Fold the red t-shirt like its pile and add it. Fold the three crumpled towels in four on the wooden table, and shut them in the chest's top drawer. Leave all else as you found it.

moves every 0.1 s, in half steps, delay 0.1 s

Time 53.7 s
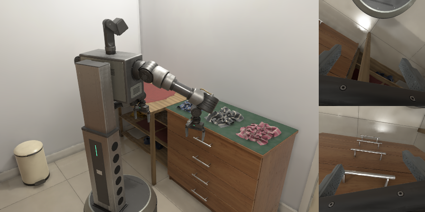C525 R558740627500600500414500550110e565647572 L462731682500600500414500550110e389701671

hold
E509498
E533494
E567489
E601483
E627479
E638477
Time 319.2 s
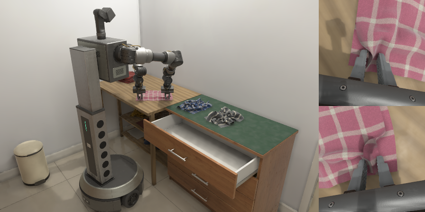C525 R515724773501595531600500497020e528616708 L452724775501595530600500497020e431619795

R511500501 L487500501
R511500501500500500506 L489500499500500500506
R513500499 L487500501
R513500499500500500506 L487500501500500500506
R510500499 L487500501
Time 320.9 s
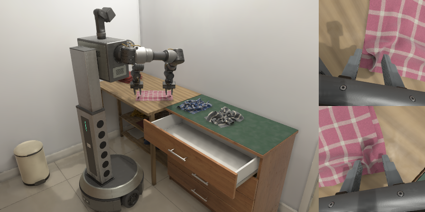C525 R518712776502595531600500495039e531610705 L447712779502595531600500495038e429610802

R474438507500510500500e498472507 L491436532500508500500e483424523
R480458505e498470507 L493456522499506501500e482454522
R490480501499504501500e497480508 L498478513
R496492501
R500498500500500500500
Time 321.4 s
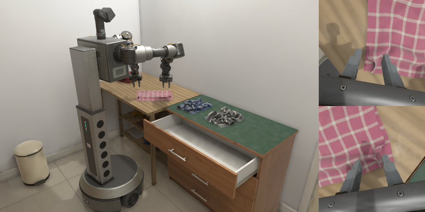C525 R513698777504595531599500487039e531601707 L446698786504595530599500488038e425593808

hold
hold
R516512496500498500500 L489514485501498499500
R533528494500496500500 L480528469501496499500
R546544491500494500500 L477542454500494500500
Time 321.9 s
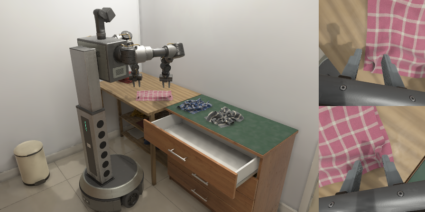C525 R514699777504595531599500488039e531602706 L445699785504595530599500488038e426594807

R550552490500492500500 L478550449500492500500
R543560488500490500500 L482560454500490500500
R530560491500490500500 L489562464501492501500
R516562494500492500500 L498564477500492500500
R506562495500494500500 L505562485500494500500
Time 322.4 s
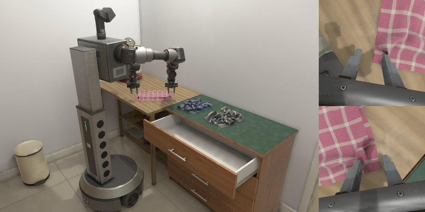C525 R524712775502595531600500495039e532610703 L440712774501595531600500495038e431608799

R499552496 L509552492
R496538496 L510538496
R496520496 L507520499e502510493
hold
hold
